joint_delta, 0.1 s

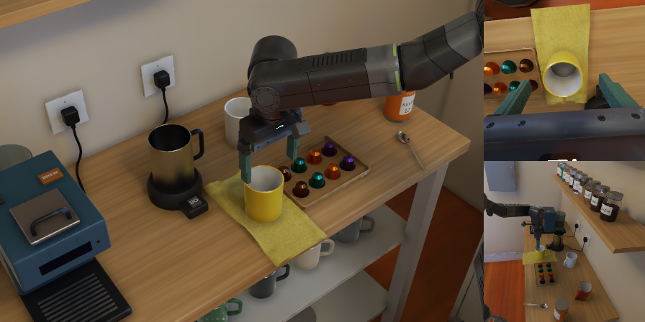R joints -89 40 66 0 74 44, 133 571 1010, 0 0 -100, -71 71 0, 100. Torso joints 435. Camera -697 498 1774, 73 11 -67, 14 -99 -1

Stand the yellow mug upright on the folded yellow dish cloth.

R473456517500529527500
